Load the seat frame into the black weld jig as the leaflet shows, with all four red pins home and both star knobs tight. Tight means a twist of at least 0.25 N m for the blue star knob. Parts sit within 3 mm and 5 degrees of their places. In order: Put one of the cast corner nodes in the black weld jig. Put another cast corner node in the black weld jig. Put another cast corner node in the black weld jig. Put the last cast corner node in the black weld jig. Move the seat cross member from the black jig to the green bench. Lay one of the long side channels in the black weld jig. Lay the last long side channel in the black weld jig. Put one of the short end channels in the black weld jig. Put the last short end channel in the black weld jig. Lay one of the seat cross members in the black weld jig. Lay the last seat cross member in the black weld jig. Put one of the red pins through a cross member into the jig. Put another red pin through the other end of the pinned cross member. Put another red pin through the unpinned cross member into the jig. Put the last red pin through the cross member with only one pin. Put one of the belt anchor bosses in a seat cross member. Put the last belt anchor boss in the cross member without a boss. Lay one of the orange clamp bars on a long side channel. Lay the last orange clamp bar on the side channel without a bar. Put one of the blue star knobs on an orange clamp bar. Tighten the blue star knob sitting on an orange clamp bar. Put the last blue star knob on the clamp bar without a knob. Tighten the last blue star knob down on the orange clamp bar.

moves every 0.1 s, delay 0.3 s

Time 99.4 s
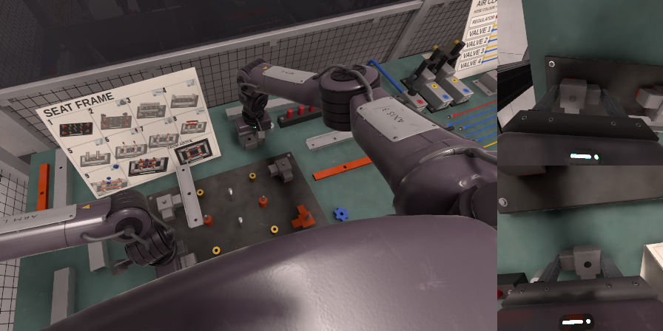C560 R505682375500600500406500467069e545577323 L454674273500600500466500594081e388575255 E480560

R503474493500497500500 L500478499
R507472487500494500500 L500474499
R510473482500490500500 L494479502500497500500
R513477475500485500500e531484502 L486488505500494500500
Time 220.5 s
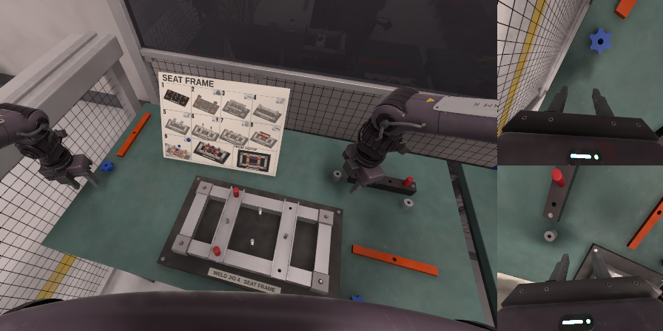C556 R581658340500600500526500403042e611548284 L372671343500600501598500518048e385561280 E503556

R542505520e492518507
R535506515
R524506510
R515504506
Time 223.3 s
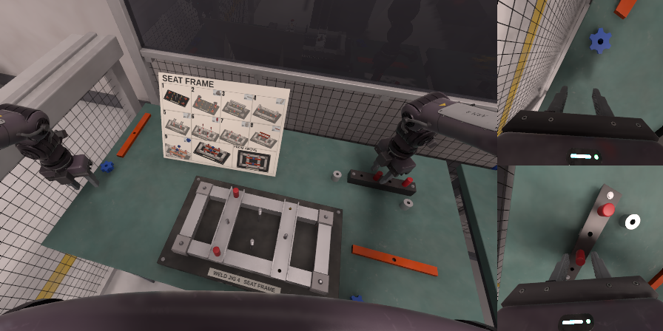C556 R608672353500600500526500403038e604562289 L372671343500600501598500518048e385561280 E503556

hold
R501497499
R501490499
R500481498
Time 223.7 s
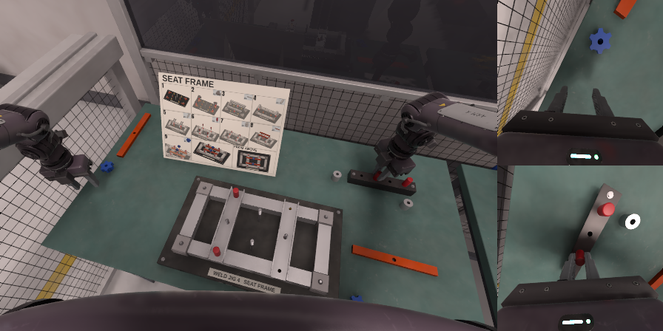C556 R608672353500600500526500403016e604562289 L372671343500600501598500518048e385561280 E503556

R500475498
R498473498
R492478495
R483485491
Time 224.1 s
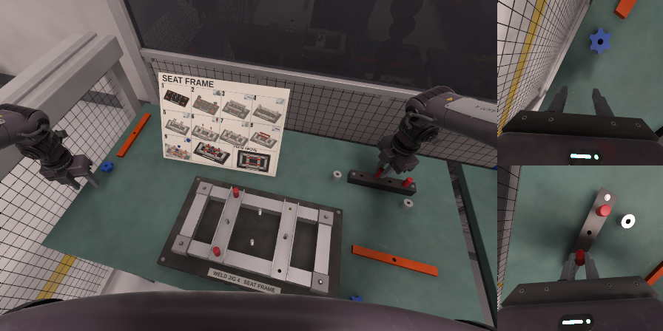C556 R608664353500600500526500403016e606557287 L372671343500600501598500518048e385561280 E503556

R472489487
R462489484
R456489481e502492499
R453489479e500492501
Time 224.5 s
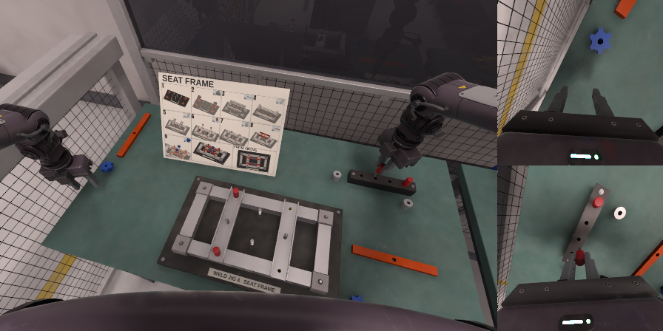C556 R601658350500600500526500403016e610553284 L372671343500600501598500518048e385561280 E503556

R452491478
R451492479
R451493480
R452494479
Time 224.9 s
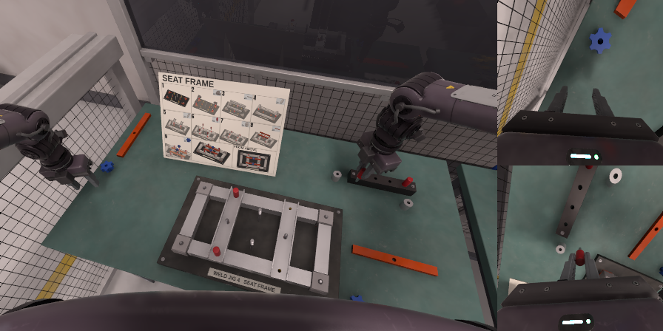C556 R581653342500600500526500403016e612550283 L372671343500600501598500518048e385561280 E503556

R452495479e486499514
R452496479
R452498480
R454501480
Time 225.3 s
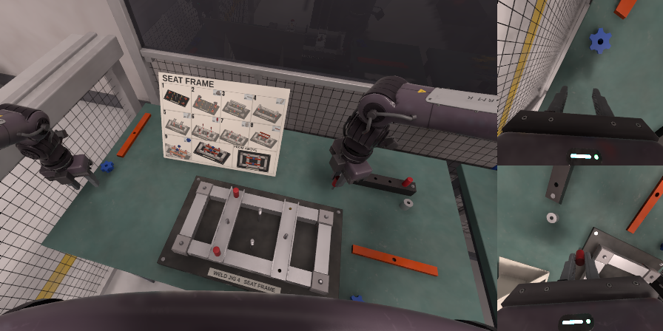C556 R559651333500600500526500403016e608550287 L372672343500600501598500518048e385562280 E503556

R461503483
R470506486
R480509490
R489509494
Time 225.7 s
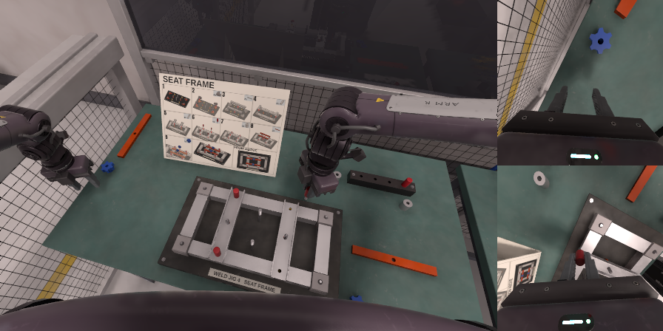C556 R539652325500600500526500403016e599553294 L372672343500600501598500518048e386562280 E503556

R497506497e493502504
Re495499503
hold
hold
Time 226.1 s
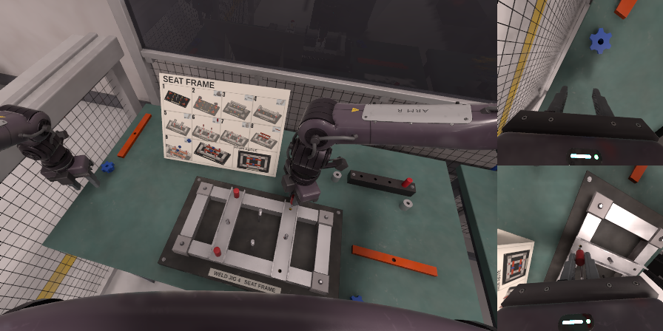C556 R533655323500600500526500403016e595555296 L372672343500600501598500518048e386561280 E503556

hold
R501500499
R501501499501500500500
R501503499
R501504499
R501505499
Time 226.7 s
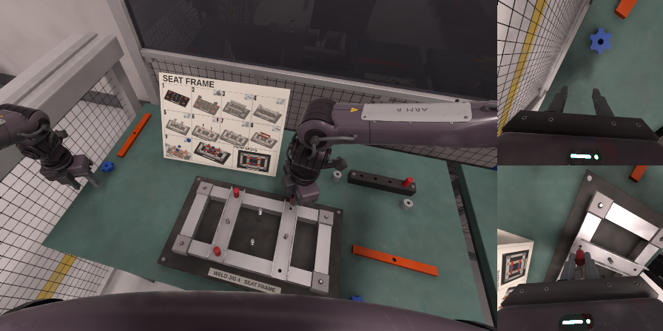C556 R533655323500600500526500403016e595554296 L372672343500600501598500518048e386561280 E503556

R501505498
R501505498
R501504499
R501504499
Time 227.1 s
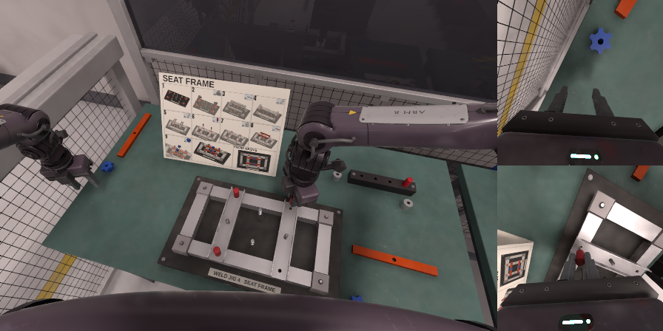C556 R533658323500600500526500403016e594556296 L372672343500600501598500518048e386561280 E503556

R501504499
R501505499
R502505499
R502504499
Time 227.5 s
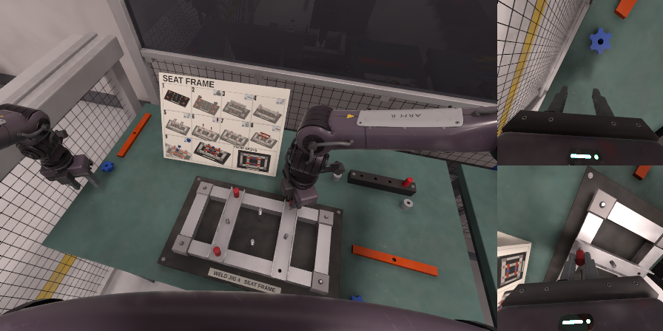C556 R533660323500600500526500403016e594557297 L372672343500600501598500518048e386561280 E503556

R501504499
R501505499
R501505499
R501504499
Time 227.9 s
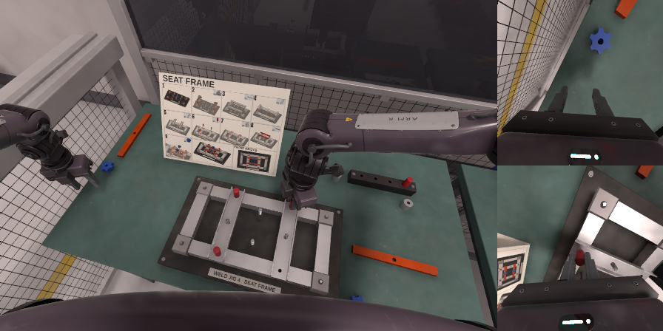C556 R533662323500600500526500403016e593558297 L372672343500600501598500518048e386561280 E503556

R501504499
R501505499
R501505499
hold
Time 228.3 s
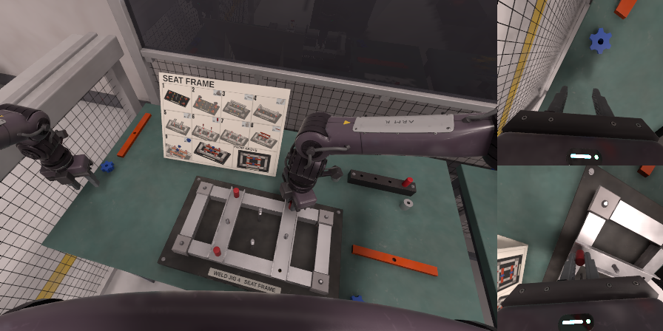C556 R533664323500600500526500403016e593559297 L372672343500600501598500518048e386561280 E503556

hold
R501500499500500500513
hold
hold
hold
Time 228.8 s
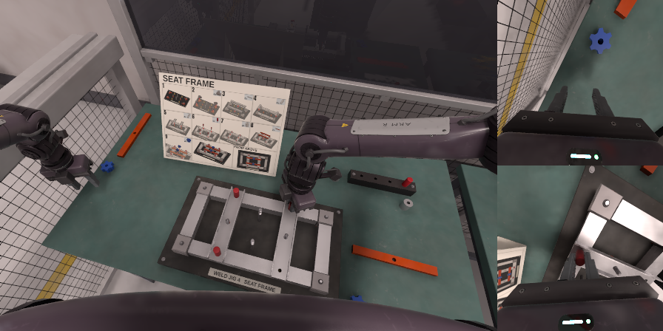C556 R533666323500600500526500403016e593560297 L372672343500600501598500518048e386561280 E503556

hold
hold
R501498499
R501490499
R502482499500500500513
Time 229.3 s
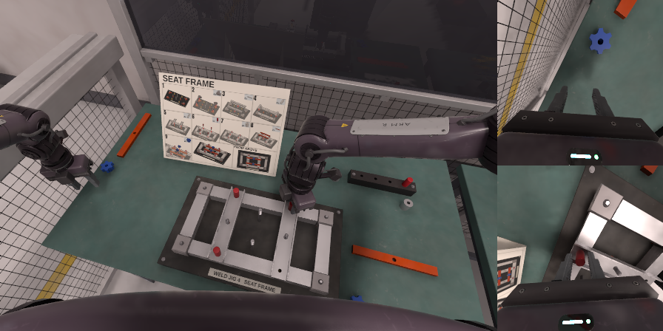C556 R533666323500600500526500403029e593560297 L372672343500600501598500518048e386561280 E503556

R503479499
R506480500
R516487503e510489495
R528494505
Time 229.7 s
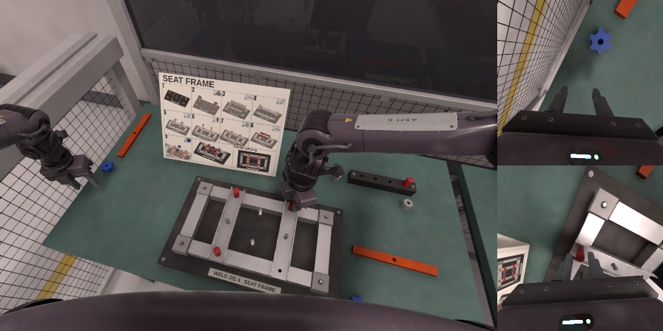C556 R534658323500600500526500404029e594557296 L372672343500600501598500518048e386561280 E503556

R539498508
R546500510
R551501511
R552502512
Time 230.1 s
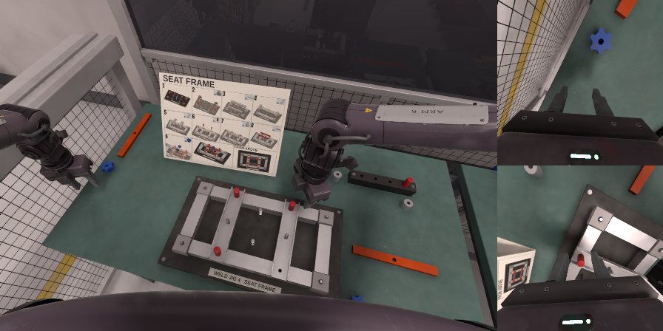C556 R547656326500600500526500403042e602554292 L372672343500600501598500518048e386561280 E503556

R552502512e517496483
R552503512e513496487
R552503512e511499489
R552503511e509500491
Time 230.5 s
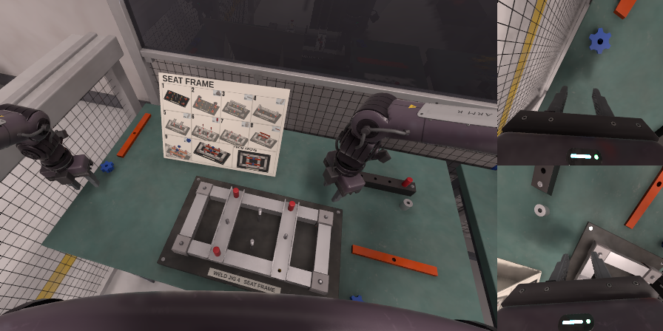C556 R566657331500600500526500404042e611552283 L372671343500600501598500518048e385561280 E503556

R552504511e506500494
R552504512e502502496
R552503512e501503500
R552504512e497503504
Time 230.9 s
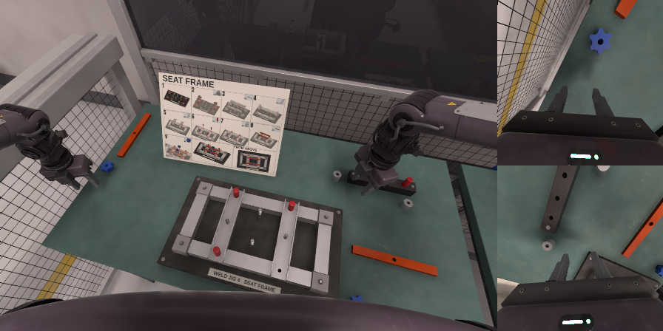C556 R589659337500600500526500404042e616551278 L372672343500600501598500518048e385562280 E503556

R551504512
R550504511
R545504510
R538503508e488513511
